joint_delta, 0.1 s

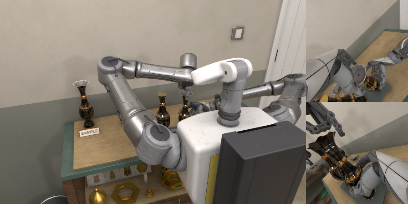R joints 67 73 -80 126 134 -3 23, 532 -72 903, -31 87 -38, 94 34 0, 61, tips 12 10 134, 26 85 135, 7 89 135, -11 47 60. L joints 105 40 -76 126 71 -84 98, 529 -70 1042, -1 -1 -100, -97 24 1, 52, tips 11 -4 134, 16 -99 136, 7 -47 80, -11 -44 71. Torso joints 606. Base. Camera -467 382 1593, 85 -23 -48, -28 -96 -3

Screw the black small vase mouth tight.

R501497494499499504498485t506525497i498487498m499488498r500500500 L535451488469551387685487t502490500i500510500m500500500r500500499 B500500500
